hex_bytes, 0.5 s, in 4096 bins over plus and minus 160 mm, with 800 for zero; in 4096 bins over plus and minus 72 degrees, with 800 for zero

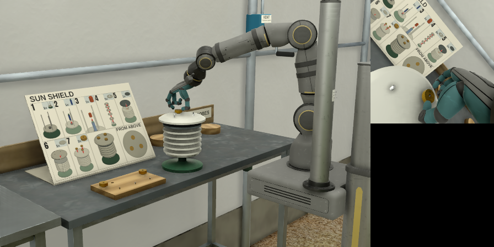R -24 323 1631, -1 100 1, -77 -1 63, 19, tips 13 17 90, 14 62 92, 6 36 62. Base. Camera 1355, 0 22 98, 100 0 0

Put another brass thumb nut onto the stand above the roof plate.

AB18005957CB7FB7FDBBF8017F38067F48097FA800800800800800800
